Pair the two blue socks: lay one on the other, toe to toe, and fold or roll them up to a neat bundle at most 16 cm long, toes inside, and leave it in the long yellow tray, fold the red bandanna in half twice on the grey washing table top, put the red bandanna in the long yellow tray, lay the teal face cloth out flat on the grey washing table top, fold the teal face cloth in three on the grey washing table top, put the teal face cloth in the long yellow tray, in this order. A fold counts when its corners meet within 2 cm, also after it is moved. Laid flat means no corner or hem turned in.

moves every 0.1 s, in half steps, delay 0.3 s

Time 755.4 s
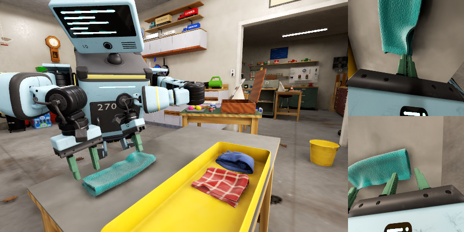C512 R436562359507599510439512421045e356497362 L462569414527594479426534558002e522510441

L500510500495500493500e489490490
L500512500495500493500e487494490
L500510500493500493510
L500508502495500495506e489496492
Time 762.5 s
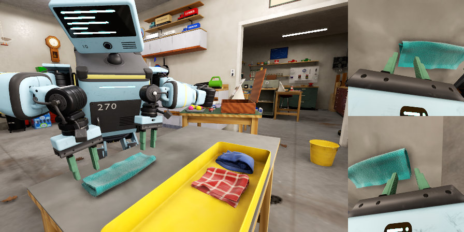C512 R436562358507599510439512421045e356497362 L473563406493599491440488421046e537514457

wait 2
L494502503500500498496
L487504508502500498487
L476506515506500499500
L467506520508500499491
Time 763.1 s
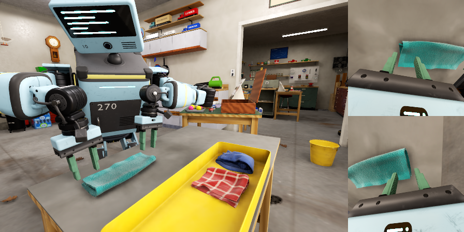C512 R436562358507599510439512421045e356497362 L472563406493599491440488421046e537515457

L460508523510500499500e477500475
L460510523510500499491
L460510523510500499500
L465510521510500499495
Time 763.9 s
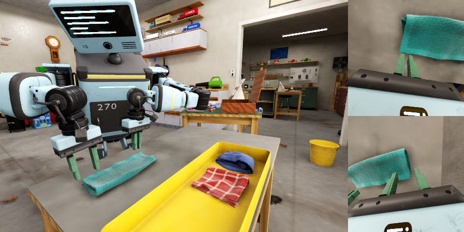C512 R436562358507599510439512421045e356497362 L458566414494600503440499420010e529517449

L500516498
L500508498
L500504500
hold
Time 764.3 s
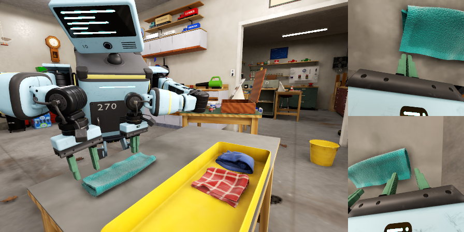C512 R436562358507599510439512421045e356497362 L457571415495600504440500420003e527519448

hold
hold
L502502502
L503504505
L503506506
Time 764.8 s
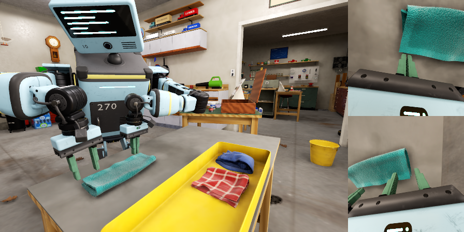C512 R436562358507599510439512421045e356497362 L457571415495600504440500420003e527520449

L503508506
L503510505
L502510502
L502510502
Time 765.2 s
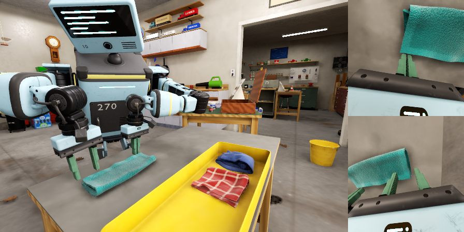C512 R436562358507599510439512421045e356497362 L457572416495600504440500420003e528520449

L500510502
L500508500
hold
L500502500
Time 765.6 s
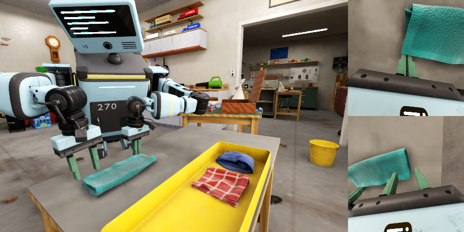C512 R436562358507599510439512421045e356497362 L458575417495600504440500420003e528522450

L500502500
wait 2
L502502500
L502502502
L503502505
L505502507
L507502507
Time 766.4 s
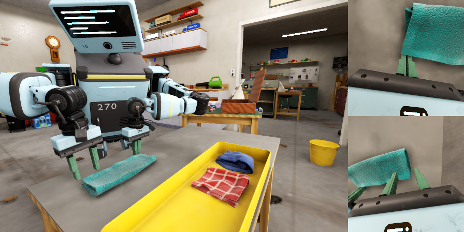C512 R436562359507599510439512421045e356497362 L458575417495600504440500420003e528522450

L507502507
L505502507
L505502507
L505502507
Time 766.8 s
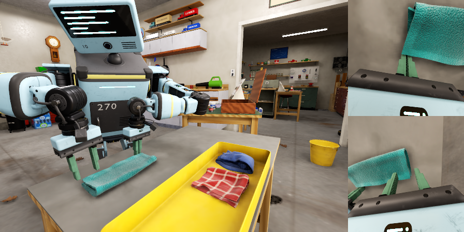C512 R436562358507599510439512421045e356497362 L459575418495600504440500420003e529522452

hold
hold
hold
L500498502
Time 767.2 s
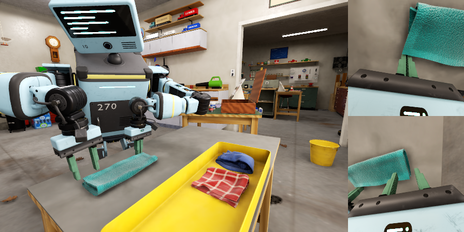C512 R436562358507599510439512421045e356497362 L460575419495600504440500420003e531522453

L500494502502500500505
L500486502
L498478502500500500506
L502470498498500500500
L512468490496498499514e510474499
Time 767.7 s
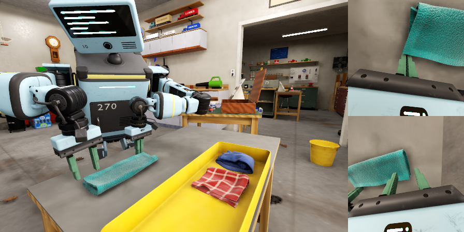C512 R436562358507599510439512421045e356497362 L460575419495600504440500420006e531522453

L525470477492494501500
L535474469488492502514
L541478463486492502500
L539482463488492500506
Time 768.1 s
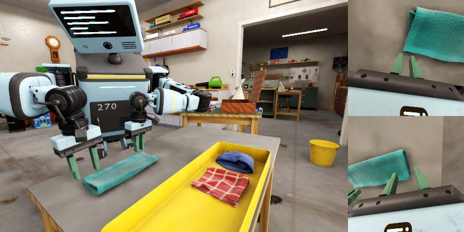C512 R436562358507599510439512421045e356497362 L461569418495600503441499420026e532518452

L530488472490494501500
L521492483494496501500
L509496491
L503498496498498500500
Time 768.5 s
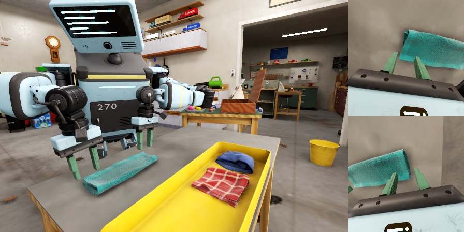C512 R436562359507599510439512421045e356497362 L469564411494600493446491417045e536515457

hold
hold
hold
R510524497500494500500 L502524502
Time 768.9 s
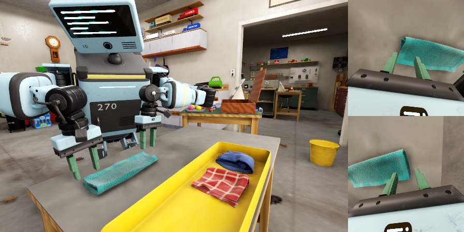C512 R436562358507599510439512421045e356497362 L472563409494599490447488416045e538515458

R517546496500488500500 L501546504
R517552496500486500500 L501552504
R510542497500488500500 L500542502e499516506
R504528499 L498528502
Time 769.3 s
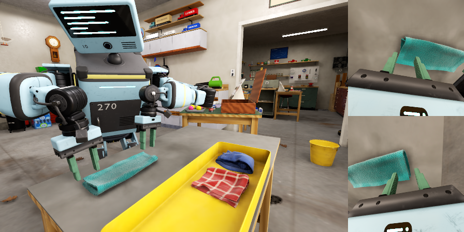C512 R436564358507599510441512420045e357498362 L472565409494599490448488416045e538516459

R502516498 L500516500500498500500
R500508500 L500508500
R500504500
hold
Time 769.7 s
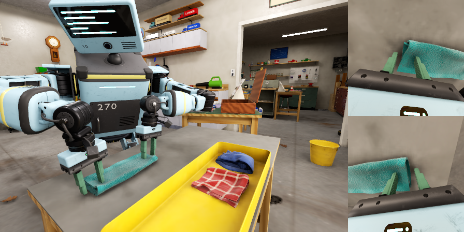C512 R439573358506599511447512416045e361502362 L472574410494599490448488416045e538520460

R500502500500498500500
hold
hold
hold
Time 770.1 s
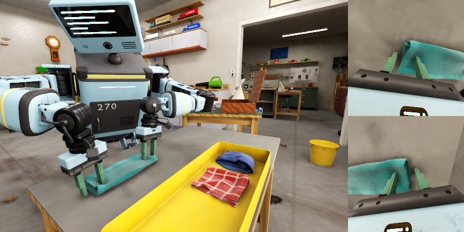C512 R439574358506599511447512416045e361503362 L472574410494599490448488415045e538520460

R500504500 L500504500
hold
R500506500 L500504498
L500504498
L500506500
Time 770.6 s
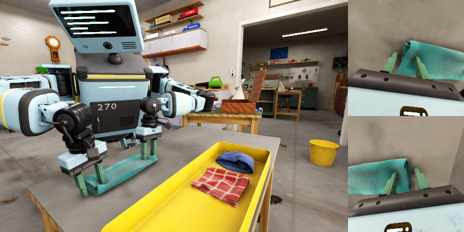C512 R439574358506599511448513416045e361503362 L472575410494599489448488415045e538520460

R500506502500502500489 L500504500500500500489
R501506504 L498504498
R501506504498500502483 L497504495502500498480
R503506505 L497504494
R503508506500500502490 L497506494502500500490
